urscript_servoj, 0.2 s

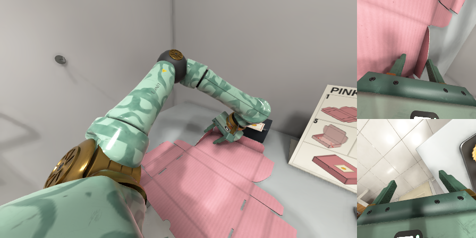R joints 126 61 -92 88 143 -128 73, 570 -400 95, 0 0 -100, 0 100 0, 110. L joints -34 138 38 101 138 -118 106, 517 399 32, -22 56 -80, -30 74 60, 53. Torso joints 136. Base. Head 65 31. Camera 203 81 369, 37 78 -51, 90 -43 0
servoj([2.1915, 1.0724, -1.6063, 1.5345, 2.4942, -2.2327, 1.2702]) # right
rq_move(0) # right
servoj([-0.5860, 2.4172, 0.6700, 1.7675, 2.4097, -2.0633, 1.8562]) # left
rq_move(132) # left
set_torso([0.136])
set_base([0.000, 0.000, 0.0000])
set_head([1.1286, 0.5351])

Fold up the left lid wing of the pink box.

servoj([2.1976, 1.0682, -1.6081, 1.5312, 2.4999, -2.2385, 1.2753]) # right
servoj([-0.5715, 2.3563, 0.6765, 1.7844, 2.3863, -2.0559, 1.8357]) # left
rq_move(100) # left
set_torso([0.134])
